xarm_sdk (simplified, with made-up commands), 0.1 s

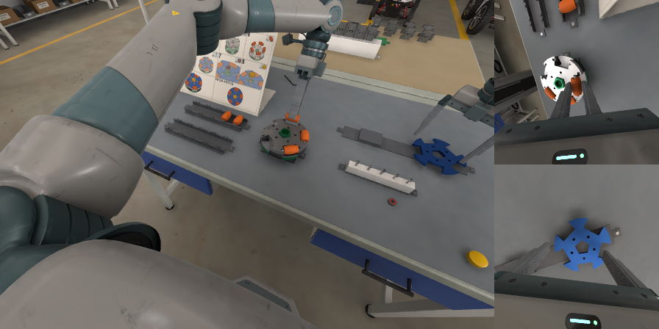R 775 -309 58, 0 0 -100, -48 -87 0, 128. L 657 135 101, -41 0 -91, 91 0 -41, 25. Base. Camera 124 33 524, 54 27 -80, 45 -89 0
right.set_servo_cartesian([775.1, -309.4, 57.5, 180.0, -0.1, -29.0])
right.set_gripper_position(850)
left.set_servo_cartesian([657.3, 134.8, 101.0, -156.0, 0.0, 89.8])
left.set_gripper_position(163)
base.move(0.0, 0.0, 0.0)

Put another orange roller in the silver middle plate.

right.set_servo_cartesian([775.1, -309.4, 57.6, 179.9, -0.1, -29.0])
left.set_servo_cartesian([657.7, 136.1, 98.1, -156.0, 0.0, 90.3])
left.set_gripper_position(0)
